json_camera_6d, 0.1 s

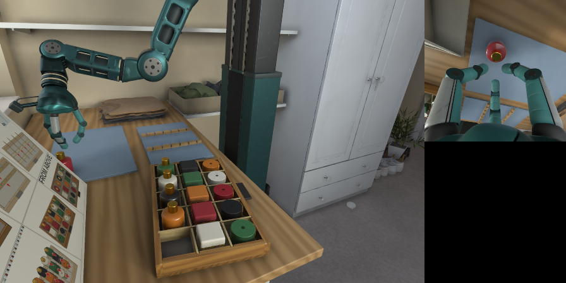R -429 -3 718, -2 91 42, -23 -41 88, 31, tips 0 -24 152, 20 12 153, -21 12 153. Base. Camera 1179, 3 -91 -42
{"arm": {"position": [-0.429, -0.003, 0.718], "rotation": [-0.973, 0.074, -0.218, -0.228, -0.412, 0.882], "gripper": 0.031, "thumb": [0.000, -0.024, 0.152], "index": [0.020, 0.012, 0.153], "middle": [-0.021, 0.012, 0.153]}, "base": [0.000, 0.000, 0.000]}

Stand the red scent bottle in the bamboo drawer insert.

{"arm": {"position": [-0.447, 0.008, 0.711], "rotation": [-0.985, 0.042, -0.166, -0.168, -0.421, 0.891], "gripper": 0.031, "thumb": [0.000, -0.023, 0.153], "index": [0.020, 0.012, 0.153], "middle": [-0.021, 0.012, 0.153]}, "base": [0.000, 0.000, 0.000]}
